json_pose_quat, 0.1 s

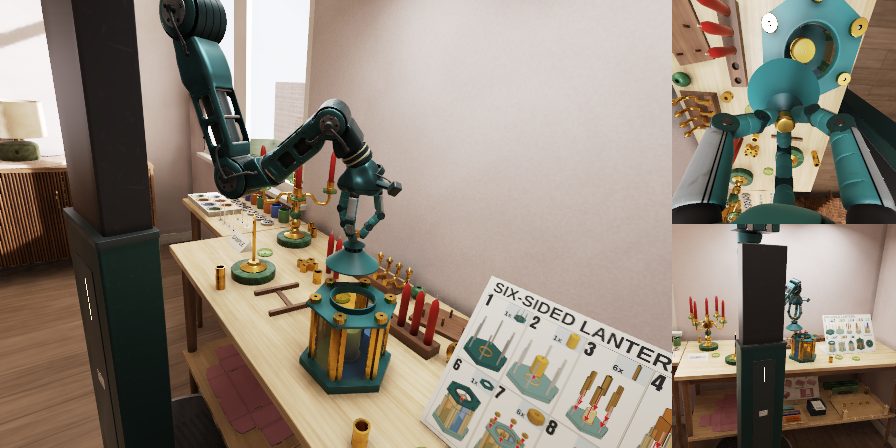R 246 -363 282, 0 0 -100, -80 61 0, 17, tips 0 -16 151, 15 9 152, -14 8 152. Base. Camera -328 -796 544, 72 61 -33, 67 -74 9
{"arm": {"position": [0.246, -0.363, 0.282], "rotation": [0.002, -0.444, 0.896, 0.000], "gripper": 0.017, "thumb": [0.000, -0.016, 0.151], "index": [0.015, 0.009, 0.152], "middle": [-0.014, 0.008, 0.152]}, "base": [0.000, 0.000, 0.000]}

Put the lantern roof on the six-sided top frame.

{"arm": {"position": [0.206, -0.402, 0.276], "rotation": [0.001, -0.405, 0.914, -0.001], "gripper": 0.002, "thumb": [0.000, 0.007, 0.138], "index": [-0.015, -0.009, 0.130], "middle": [0.016, -0.009, 0.130]}}
